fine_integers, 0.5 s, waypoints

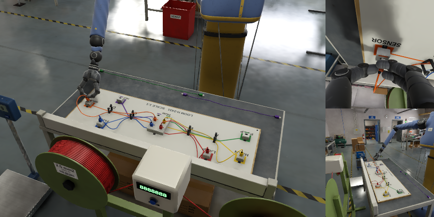R 624 -861 72, 65 -12 -75, 12 99 -5, 0, tips 0 -14 161, 15 1 157, -15 16 162. Base. Camera 1975 -197 1184, -76 -10 -64, -13 99 0
62422,-86057,7242,1187,24161,-1207,0,0,-1394,16132,1517,64,15705,-1517,1601,16227,0,0,0

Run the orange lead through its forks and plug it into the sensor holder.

62730,-86538,7072,1242,23915,-1662,0,0,-567,15712,1517,87,15707,-1517,-131,15176,0,1,-5
